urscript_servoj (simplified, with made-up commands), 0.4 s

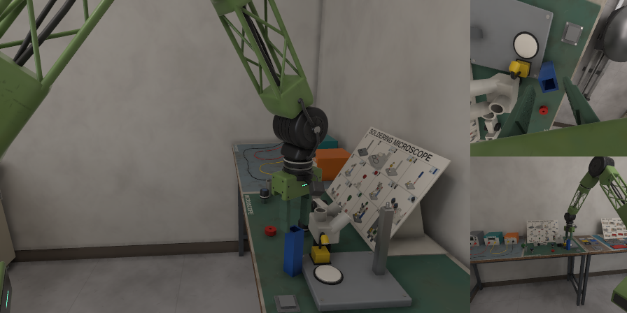R joints 5 35 114 0 31 84, 765 -61 128, 0 0 -100, -100 -1 0, 51. Torso joints 641. Base. Camera 307 -531 498, 51 81 -29, 84 -54 -2
servoj([0.0865, 0.6070, 1.9963, 0.0035, 0.5380, 1.4732])
rq_move(130)
set_torso([0.641])
set_base([0.000, 0.000, 0.0000])

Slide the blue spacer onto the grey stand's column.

servoj([0.0865, 0.6388, 2.0106, 0.0042, 0.4909, 1.4727])
